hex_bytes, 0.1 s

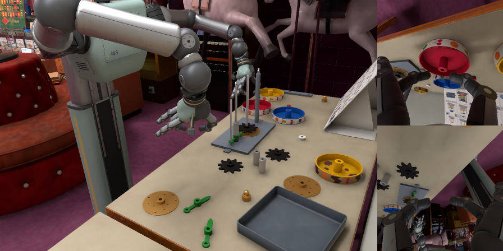R -13 409 824, -7 86 50, -100 -8 0, 34, tips 0 -27 129, 23 102 129, 0 25 131, -23 102 129. L 271 516 1385, 18 86 -48, 83 12 54, 34, tips 0 27 129, 23 -99 132, 0 -25 131, -23 -103 129. Base. Camera 1385, -3 43 90, 100 6 0

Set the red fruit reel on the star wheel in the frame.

800800800800800800B9C8008008008008008008008008008008008007CC809873800800800AD0800800800800800800800800800800800800800800800
